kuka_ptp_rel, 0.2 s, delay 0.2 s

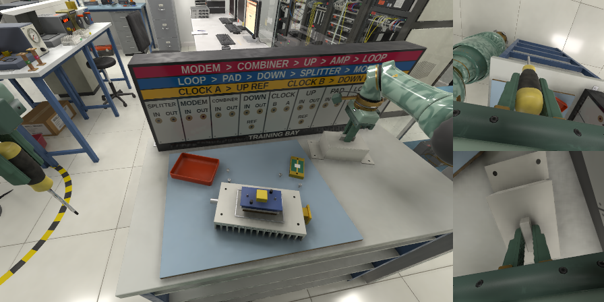R joints 92 41 -84 32 -127 105 63, 607 -496 76, -1 0 -100, 96 -26 -1, 14. L joints 159 57 -135 119 152 -102 173, 394 290 265, 0 0 -100, 100 4 0, 29. Torso joints 303. Base. Head -7 44. Camera 162 -10 492, 71 -9 -70, -12 -99 0

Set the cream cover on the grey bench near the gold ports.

R: PTP_REL {A1 -0.22, A2 -0.26, A3 0.18, A4 -0.42, A5 0.12, A6 -0.42, A7 0.05}
R: GRIP(29.6)
L: GRIP(0.0)
